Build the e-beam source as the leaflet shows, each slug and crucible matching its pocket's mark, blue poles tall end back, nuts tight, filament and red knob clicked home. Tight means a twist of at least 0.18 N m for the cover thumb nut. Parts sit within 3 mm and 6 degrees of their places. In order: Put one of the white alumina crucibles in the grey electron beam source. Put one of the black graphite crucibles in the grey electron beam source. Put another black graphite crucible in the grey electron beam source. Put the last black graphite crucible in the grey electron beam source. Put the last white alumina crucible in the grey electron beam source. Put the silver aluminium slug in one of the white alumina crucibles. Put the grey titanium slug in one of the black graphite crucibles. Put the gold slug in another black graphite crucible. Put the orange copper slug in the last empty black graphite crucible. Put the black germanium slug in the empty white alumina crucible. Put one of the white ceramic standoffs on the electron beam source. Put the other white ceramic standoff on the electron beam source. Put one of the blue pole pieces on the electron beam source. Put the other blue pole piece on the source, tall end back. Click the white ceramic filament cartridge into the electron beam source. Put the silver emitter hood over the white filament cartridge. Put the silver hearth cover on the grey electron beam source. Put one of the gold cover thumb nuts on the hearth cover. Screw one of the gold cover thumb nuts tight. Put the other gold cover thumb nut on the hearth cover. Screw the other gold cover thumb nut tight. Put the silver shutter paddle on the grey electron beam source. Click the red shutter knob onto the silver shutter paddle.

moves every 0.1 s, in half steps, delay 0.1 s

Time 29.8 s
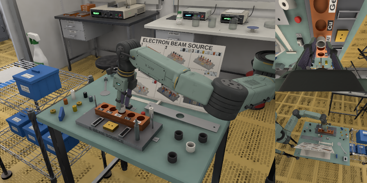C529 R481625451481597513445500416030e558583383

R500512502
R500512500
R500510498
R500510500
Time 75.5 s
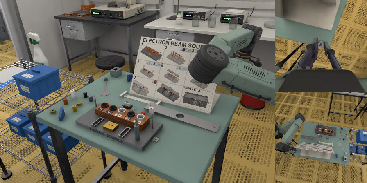C529 R607627483487599505531499595018e554570413

R455472412
R441482412e518538369
R436486415e548510352
R434486417e566502353
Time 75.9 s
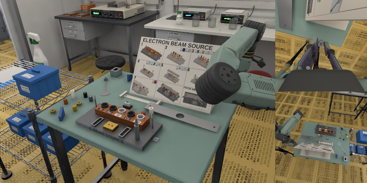C529 R596620463487599505531499595018e559577380

R427486422e578500366
R415488430e585498381
R410490447e565502421
R401490462e553494447
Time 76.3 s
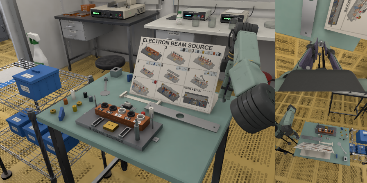C529 R583617448487599505532499595018e571577360

R396492479e527492476
R390494490e500504498
R389498504e479510516
R390500512e471508527
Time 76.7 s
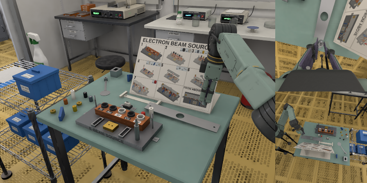C529 R561615443488599505532500595018e577578353

R392498515e470504531
R392498515
R392498515
R394500515
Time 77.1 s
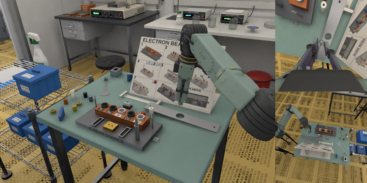C529 R535615445488599504531500595018e569579361

R390498514
R389498516
R391498517
R394500515
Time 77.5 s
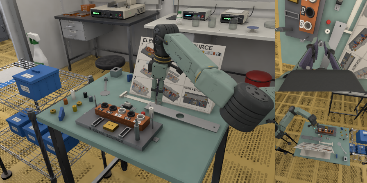C529 R512614448488599504531500595018e562580372

R392500515
R394502515
R408512514
R429524511
